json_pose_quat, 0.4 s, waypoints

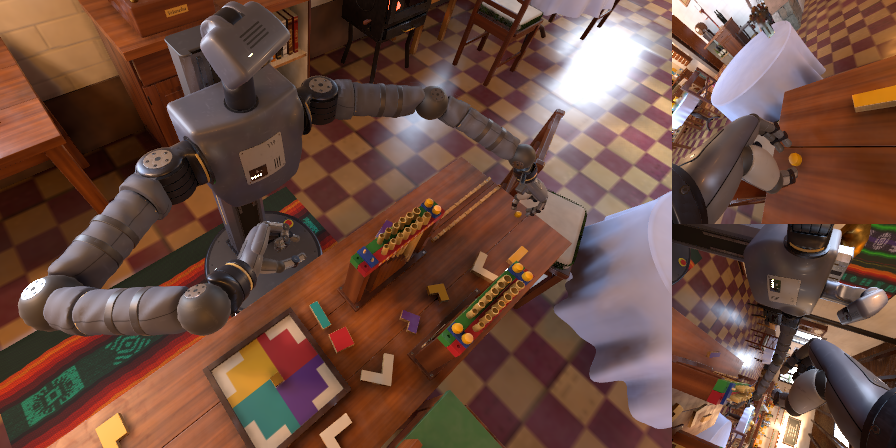R 419 -122 1120, 31 84 -44, -93 35 2, 14, tips 15 27 124, 15 67 125, 6 43 74, -10 40 66, -21 39 60. L 632 659 797, 0 -1 -100, -87 -50 0, 31, tips 15 -23 124, 24 -70 126, 6 -69 126, -10 -40 66, -22 -39 59. Base. Camera 685 -312 1730, -36 40 -84, 65 75 8
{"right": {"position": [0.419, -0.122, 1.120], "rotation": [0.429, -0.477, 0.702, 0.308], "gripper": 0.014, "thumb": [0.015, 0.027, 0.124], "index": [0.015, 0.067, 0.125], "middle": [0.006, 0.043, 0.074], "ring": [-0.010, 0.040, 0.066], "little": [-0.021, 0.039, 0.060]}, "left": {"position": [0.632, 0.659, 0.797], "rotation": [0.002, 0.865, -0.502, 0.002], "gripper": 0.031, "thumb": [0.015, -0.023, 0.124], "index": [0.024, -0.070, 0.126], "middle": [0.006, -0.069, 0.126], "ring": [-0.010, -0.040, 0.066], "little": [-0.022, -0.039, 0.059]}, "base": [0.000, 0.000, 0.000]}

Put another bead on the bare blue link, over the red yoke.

{"right": {"rotation": [0.428, -0.477, 0.703, 0.308], "thumb": [0.015, 0.026, 0.124], "middle": [0.006, 0.044, 0.074], "little": [-0.021, 0.039, 0.059]}, "left": {"position": [0.632, 0.658, 0.775], "gripper": 0.014, "thumb": [0.015, -0.031, 0.124], "index": [0.024, -0.059, 0.126], "middle": [0.006, -0.059, 0.126], "little": [-0.021, -0.039, 0.059]}}
